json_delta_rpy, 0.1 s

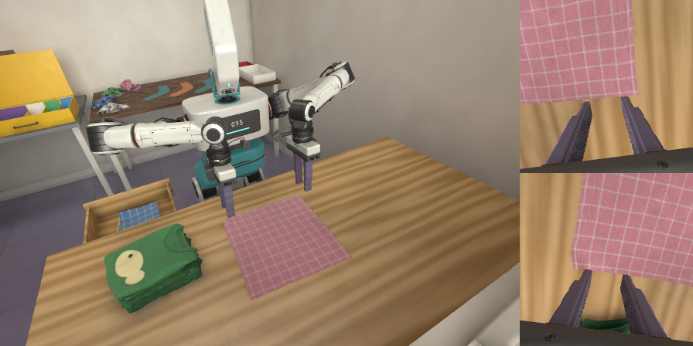R 438 -168 900, 10 -4 -99, 99 -4 11, 44. L 452 106 897, 10 0 -99, -99 4 -10, 44. Base. Camera 1014 -312 1450, -74 34 -59, 45 89 -6

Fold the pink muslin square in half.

{"right": {"position": {"x": 10.9, "y": -1.7, "z": 0.0}, "rotation": {"roll": 0.7, "pitch": 0.6, "yaw": 0.0}}, "left": {"position": {"x": 11.7, "y": -0.4, "z": 0.2}, "rotation": {"roll": 0.0, "pitch": 0.6, "yaw": 0.0}}}
